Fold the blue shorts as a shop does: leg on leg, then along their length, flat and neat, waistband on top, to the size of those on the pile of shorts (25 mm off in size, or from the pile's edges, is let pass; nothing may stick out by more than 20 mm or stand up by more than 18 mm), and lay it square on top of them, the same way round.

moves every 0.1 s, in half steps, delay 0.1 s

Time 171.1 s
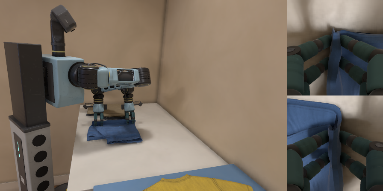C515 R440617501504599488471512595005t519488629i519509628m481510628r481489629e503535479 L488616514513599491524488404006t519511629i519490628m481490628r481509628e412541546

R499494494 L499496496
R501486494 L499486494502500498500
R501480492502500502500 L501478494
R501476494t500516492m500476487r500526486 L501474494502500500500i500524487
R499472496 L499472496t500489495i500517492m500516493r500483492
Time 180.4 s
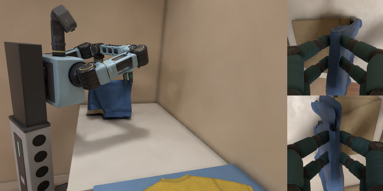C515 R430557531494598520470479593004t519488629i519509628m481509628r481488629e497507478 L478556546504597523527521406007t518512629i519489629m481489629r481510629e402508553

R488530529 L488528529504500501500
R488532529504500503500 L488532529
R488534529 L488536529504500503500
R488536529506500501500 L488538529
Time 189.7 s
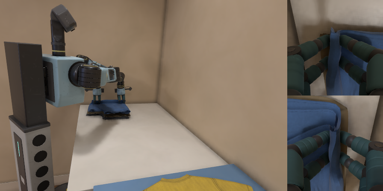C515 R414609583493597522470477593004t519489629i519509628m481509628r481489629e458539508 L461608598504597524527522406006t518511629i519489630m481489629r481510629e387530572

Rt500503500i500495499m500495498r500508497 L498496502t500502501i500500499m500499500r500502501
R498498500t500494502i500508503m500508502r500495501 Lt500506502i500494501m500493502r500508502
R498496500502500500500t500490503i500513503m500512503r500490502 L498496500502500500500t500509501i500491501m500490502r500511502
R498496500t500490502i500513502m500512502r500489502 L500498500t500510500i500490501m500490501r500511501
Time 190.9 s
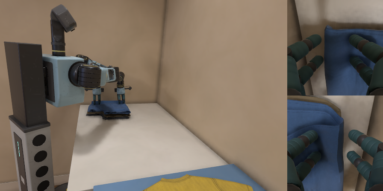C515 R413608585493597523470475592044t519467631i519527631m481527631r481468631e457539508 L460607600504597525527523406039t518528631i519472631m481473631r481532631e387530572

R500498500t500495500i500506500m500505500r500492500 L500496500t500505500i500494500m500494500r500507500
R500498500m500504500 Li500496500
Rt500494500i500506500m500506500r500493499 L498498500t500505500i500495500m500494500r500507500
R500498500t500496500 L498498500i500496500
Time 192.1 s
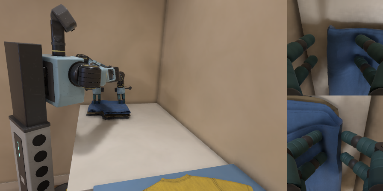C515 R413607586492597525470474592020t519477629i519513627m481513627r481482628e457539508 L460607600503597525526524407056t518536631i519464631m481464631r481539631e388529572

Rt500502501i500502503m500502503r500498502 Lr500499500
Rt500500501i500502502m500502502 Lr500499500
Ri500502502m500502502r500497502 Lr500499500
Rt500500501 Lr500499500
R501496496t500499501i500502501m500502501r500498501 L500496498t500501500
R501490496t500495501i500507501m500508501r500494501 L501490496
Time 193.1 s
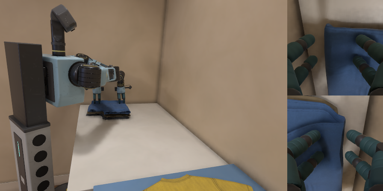C515 R413605585493597525470474592042t519469631i519527631m481527631r481471631e458537508 L460605600503597525526524406057t518537631i519464631m481464631r481537631e387527572

R503472490 L501474492
R504470488502500500500 L501472490
R502470486 L501470490
R504470486 L501470490
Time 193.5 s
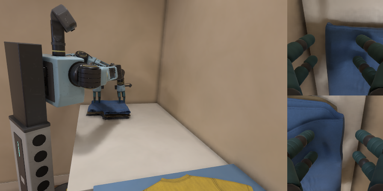C515 R413600584492596526470473591057t519463631i519537631m481536631r481463631e460535508 L461601599504596526527524407057t518537631i519464631m481464631r481537631e387523571

R504470484 L501472490500500498500
R504472484 L499472490
R504474484e515478494 L498472488503500496500
R504476484 L498476488
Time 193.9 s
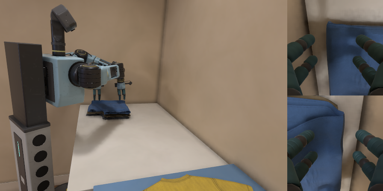C515 R414595582492596527470472591057t519463631i519537631m481536631r481463631e464532507 L461596598504596526527524407057t518537631i519464631m481464631r481537631e386520572

R504478484 L497476490
R504480484 L497480490500500498500
R504484486 L499484492
L499490494
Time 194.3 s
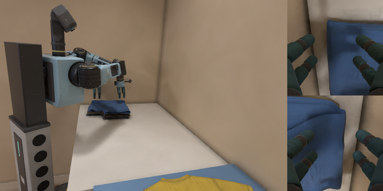C515 R414592580492596526470472591057t519463631i519537631m481536631r481463631e466528506 L461592596506596527527525407057t518537631i519464631m481464631r481537631e384518572

R501494494 L501494496
hold
hold
hold
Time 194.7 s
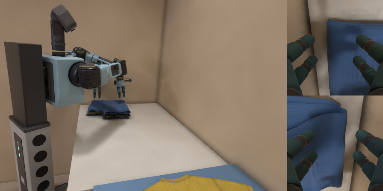C515 R415590579492596526470473591057t519463631i519537631m481536631r481463631e467528506 L461590596506596527527525407057t518537631i519464631m481464631r481537631e384517572

R498500500502500502500t500508500i500492500m500492500r500508500 L500500500t500492500i500508500m500508500r500492500
R497502504t500512500i500488500m500488500r500512500 L500502502t500488500i500512500m500512500r500488500
R497502508504500501500t500512500i500488500m500488500r500512500 L501504504500500502500t500488500i500512500m500512500r500488500
R497502510504500501500t500513500i500488500m500488500r500513500 L501504506t500488500i500512500m500513500r500488500
R497502510504500501500t500513500i500487500m500487500r500513500 L501506508499500504500t500488500i500512500m500513499r500488500
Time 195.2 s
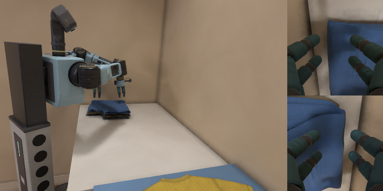C515 R414591580492596527470472591038t519473632i519528631m481527631r481472632e467528506 L461591596506596527527525407038t518527631i519473631m481473632r481528631e384517572

R495504509504500501500t500513500i500487500m500487500r500513500 L501506508t500488500i500512500m500513500r500488500
R495504509504500501500t500506500i500492500m500492500r500506500 L501508508t500495500i500506500m500503499r500494500
R495506509506500503500t500505499i500494499m500494499r500506499 L501508508502500502500t500492497i500514495m500514495r500486495
R495506509t500504498i500495498m500495498r500506498 L501508508501500504500t500497500i500504500m500504500r500496500
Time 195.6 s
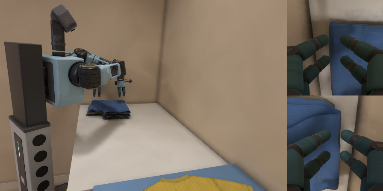C515 R414591582491595529470470591011t519487632i519515631m481514631r481485632e465529506 L461592598504596527527525407013t518514631i519485631m481485631r481515631e386519572

R495508509506500503500t500508497i500489496m500489496r500512496 L501508508t500491497i500513495m500514495r500487495
R495508509t500502500i500496499m500496499r500504499 L501510506499498504500t500483491i500525485m500525485r500475485
R495508509506500501500t500505499i500491497m500492497r500508497 L499510506t500497499i500505498m500504498r500496498
R495508507506500501500t500497502i500503502m500504502r500496502 L499510506499498504500t500497499i500506498m500506498r500493498
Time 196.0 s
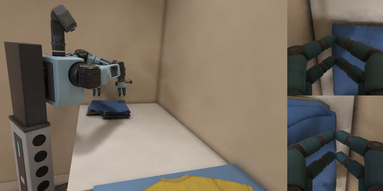C515 R412593584490594532471467590000t519493630i519507629m481507629r481493629e464530507 L461594600502596527526525407000t518507628i519495628m481495628r481506628e387521571

R493508507506500501500t500497501 L501510506t500505502i500495502m500495502r500505502
R493510505506500503500 L501510504t500502501i500498501m500498501r500502501
R495510503m500502501 L499512504500500502500m500499501r500501501
R495510503 L499512504t500495498i500508497m500508497r500492497
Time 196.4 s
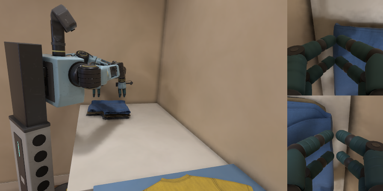C515 R411595586489593535471464589003t519490631i519509631m481510631r481490631e463532507 L461596602500596526527525407000t518510630i519493629m481492629r481508629e389523570

R495510503502500500500 L499510504t500489495i500516492m500516492r500484492
R496510501 L500510502t500489495m500516492r500484492
R496510499 L500510502t500504502i500493503m500494502r500505502
R496510499 L500510500
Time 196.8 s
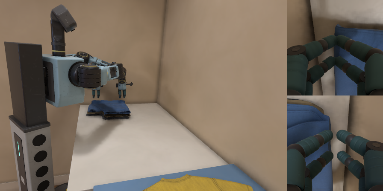C515 R411597587489593536471463588004t519490631i519510631m481511631r481489631e462533507 L461598603499597526527525407000t518507629i519496628m481495629r481506629e390525570

R496512499 L500510500r500506502
R496510499 L500508500r500503501
R496510497 L498508500
R498510498 L498508498
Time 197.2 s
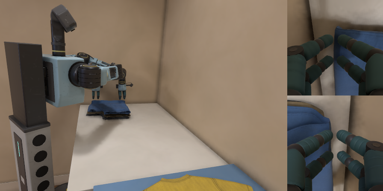C515 R410599588489593536471463588004t519490631i519510631m481511631r481489631e461535508 L461601603499597526527525407005t518511631i519490631m481489631r481511631e390526570

R500512498 L498510498
R500514498 L500514498t500499500i500501500m500501500
R500518498 L500516498
R500520498 L500518498
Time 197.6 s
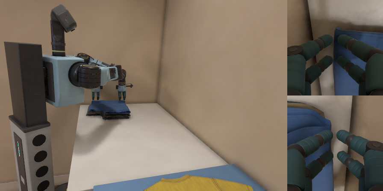C515 R410601588489593536471463588004t519490631i519510631m481511631r481489631e461536508 L461603604499597526527525407006t518511631i519489631m481489631r481511631e391527570

R500522498 L499518496
R500522498 L499516496
R500520498 L499516496
R500518498 L500516498i500499500
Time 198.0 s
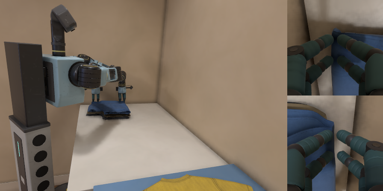C515 R410605588489593536471463588004t519490631i519510631m481511631r481489631e460538508 L461606604499597526527525407004t518510631i519490631m481490631r481511631e391529569

R498514498 L500514498
R499510496 Lr500499500
R501504496
Lr500500501
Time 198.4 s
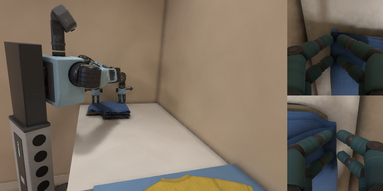C515 R409608588489593536471462588004t519490631i519510631m481511631r481490631e459540508 L461609604499597526527525407005t518510631i519489631m481490631r481510631e392530569

Lt500501500
hold
Lr500501501
R500500498 L498500498
R500502498r500499500 L498502498
Lr500502500
R498504498
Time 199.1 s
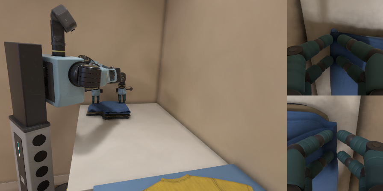C515 R410609588489593536471462588004t519490631i519510631m481511631r481490631e459540508 L461609604499597526527525407006t518511631i519489631m481490631r481510631e392531569

Rt500499500 L500500498
R500504500 L500502498
hold
R500504500r500498501 L500502498
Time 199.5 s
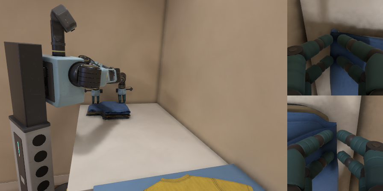C515 R409609588489593536471462588004t519490631i519510631m481511631r481490631e459541508 L461609604499597526527525407006t518511631i519489631m481490631r481510631e392531569

L500502498r500502501
Rt500499501
R500502498r500497501
L498502498
R500502498 Lt500500501
R500502498
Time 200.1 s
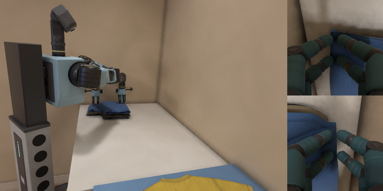C515 R409610589489593536471462588004t519489631i519510631m481511631r481490631e458541508 L461610604499597526527525407006t518511631i519489631m481490631r481510631e392531569

L500502498
hold
R500502500 L500502498
hold
L500502500r500503501
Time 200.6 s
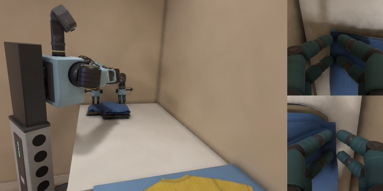C515 R409610589489593536471463588005t519489631i519510631m481511631r481490631e458541508 L461610604499597526527525407005t518511632i519489631m481490631r481510631e392531569

Lt500500499
R499502496
hold
R500502498t500500499 L500502498
hold
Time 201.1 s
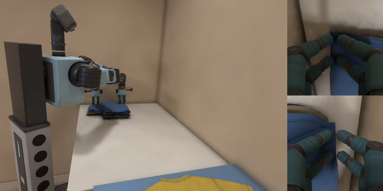C515 R409611589489593536471462588005t519489631i519510631m481511631r481489631e458541508 L461610604499597526526525407005t518510631i519489631m481490631r481511631e392532569

hold
R498502498r500498501
Rt500499501 L498502498
hold
hold
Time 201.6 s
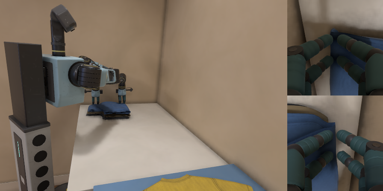C515 R409611589489593536471462588004t519490630i519510631m481511631r481489631e457542508 L461611604499597526526525407005t518510631i519489631m481490631r481511631e392532569

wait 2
R500502498 L500502498t500500501
R500504498 L500504498r500503502
R500506498
L500504498r500503502
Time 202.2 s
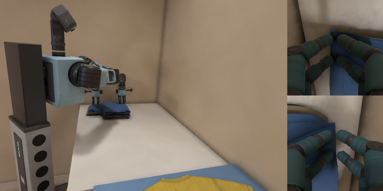C515 R409611589489593536471462588004t519489631i519510631m481511631r481490631e457542508 L461611604499597526527525407005t518510631i519489631m481490631r481510631e392532569

Rr500497502
hold
Lt500501500
hold
R500502498
Lr500505501
R500504498r500496501
hold
R500502498
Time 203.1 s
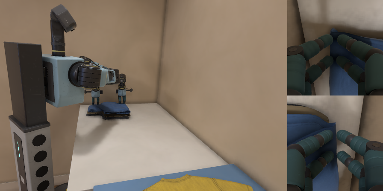C515 R409612589489593536471462588004t519490631i519510631m481511631r481490631e457542508 L461611604499597526527525407005t518511631i519489631m481490631r481510631e393532569

hold
Lr500505502
hold
R500504498
Rr500495501 Lt500501499
R500502498
Lr500505502
hold
R500502500 L500504498t500499500i500505498m500504499r500497499
L500502498t500494498i500511495m500510496r500489496
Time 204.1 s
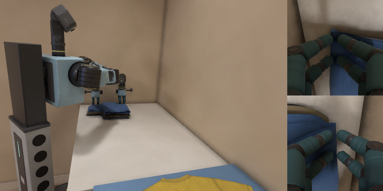C515 R409612589489593536471462588004t519490631i519510631m481511631r481490631e457542508 L461611604499597526527525407006t518511630i519489631m481490631r481510631e393532569

Rt500498501r500495502 Lt500490496i500517492m500516492r500483492
R500504498 Lt500491496m500514493
R500502498 L498502500t500495498i500509496m500511495r500491495
Rr500495502 Lt500497499i500506498m500508497r500493497
R500502498 Lt500498499i500504498m500506497r500495498
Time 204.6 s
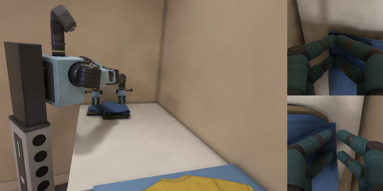C515 R409612589489593536471462588004t519489631i519510631m481511631r481490631e457543508 L461612604499597526527525407000t518507629i519496628m481493629r481505629e393533569

Lt500498500i500503499m500505498r500496499
L500502498t500499500i500502499m500504498r500498499
Lt500499500i500501500m500503499r500498500
Lt500499500i500501500m500502500r500499500
Lt500501500i500500501m500501500r500500501
Li500499501r500501501
Lm500501500
Lt500500501i500499500
Lr500502501
Lt500501501m500501500
R500500498t500499500 L498500498
R500492498 L498492498
R500482498 L500482498
